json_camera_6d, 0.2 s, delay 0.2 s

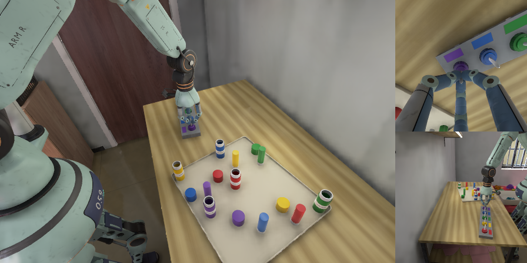R -30 -47 801, 9 74 67, 74 -50 46, 2, tips 0 -8 147, 7 5 147, -9 5 146. Base. Camera 551, -11 -75 -66
{"arm": {"position": [-0.030, -0.047, 0.801], "rotation": [-0.672, -0.455, 0.585, 0.736, -0.501, 0.456], "gripper": 0.002, "thumb": [0.000, -0.008, 0.147], "index": [0.007, 0.005, 0.147], "middle": [-0.009, 0.005, 0.146]}, "base": [0.000, 0.000, 0.000]}

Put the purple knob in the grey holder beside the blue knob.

{"arm": {"position": [-0.030, -0.047, 0.800], "rotation": [-0.672, -0.455, 0.585, 0.736, -0.501, 0.455], "gripper": 0.019, "thumb": [0.000, -0.019, 0.147], "index": [0.016, 0.010, 0.147], "middle": [-0.017, 0.009, 0.146]}, "base": [0.000, 0.000, 0.000]}
